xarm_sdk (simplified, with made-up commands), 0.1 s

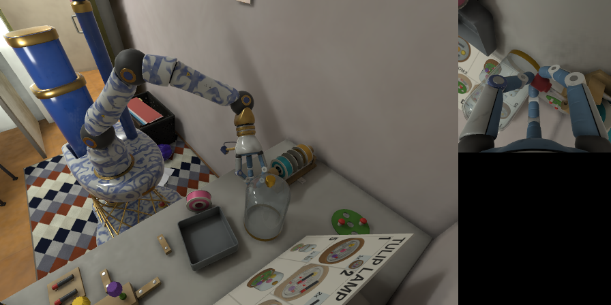R 609 226 56, 56 -41 -72, 36 90 -23, 15, tips 0 -9 143, 18 6 146, -17 8 147. Camera 862 -149 611, -50 53 -69, 73 68 -1
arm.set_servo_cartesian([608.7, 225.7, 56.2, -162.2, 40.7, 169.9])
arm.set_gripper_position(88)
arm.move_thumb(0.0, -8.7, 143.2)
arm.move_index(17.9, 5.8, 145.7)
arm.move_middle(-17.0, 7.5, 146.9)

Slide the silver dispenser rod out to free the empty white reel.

arm.set_servo_cartesian([601.5, 185.4, 53.0, -162.0, 40.5, 169.7])
arm.set_gripper_position(2)
arm.move_thumb(0.0, -1.7, 139.4)
arm.move_index(-3.8, -1.2, 134.6)
arm.move_middle(7.0, -2.4, 132.9)
